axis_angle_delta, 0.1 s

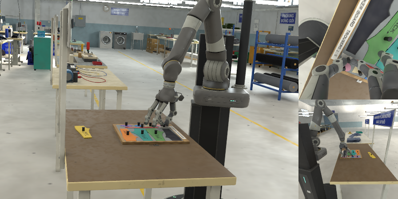R 310 -262 43, 5 -5 -100, 68 -73 7, 9, tips 0 -16 176, 30 95 176, 0 16 178, -30 94 176. Base. Camera 2287 -248 524, -98 -5 -19, -6 100 6

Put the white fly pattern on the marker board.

position: 0.0 0.0 -0.3; gripper: 0.0; thumb: 0.0 0.6 -0.2; index: 0.0 0.0 0.0; middle: 0.0 -0.9 -0.3
base: 0.0 0.0 0.0
